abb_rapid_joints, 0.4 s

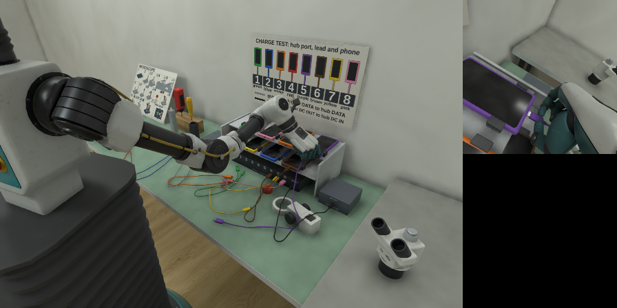R joints 43 21 54 -23 -89 97, 547 -537 894, 19 -7 -98, -30 -95 1, 1, tips 17 35 107, 19 57 109, 7 45 63, -10 43 55, -22 42 50. Torso joints 359. Base. Camera -323 -632 1442, 78 35 -52, 39 -92 -4
MoveAbsJ [43.3,20.7,53.6,-23.0,-89.4,96.9], vmax, fine, tool0;
g_MoveTo 1.4;
Set_thumb [17.2,34.7,106.7];
Set_index [18.9,56.9,108.7];
Set_middle [6.7,45.3,62.7];
Set_ring [-9.9,42.9,55.3];
Set_little [-22.2,41.8,50.2];
Set_torso [358.8];
Set_base [0.0,0.0,0.0];

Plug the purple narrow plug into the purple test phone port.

MoveAbsJ [46.2,20.1,48.7,-24.4,-89.3,99.8], vmax, fine, tool0;
g_MoveTo 0.0;
Set_thumb [20.5,53.1,95.9];
Set_index [22.2,39.3,96.1];
Set_middle [6.7,45.9,62.0];
Set_ring [-10.6,42.8,55.3];
Set_little [-21.8,41.9,50.3];
Set_base [-0.1,0.2,0.0];
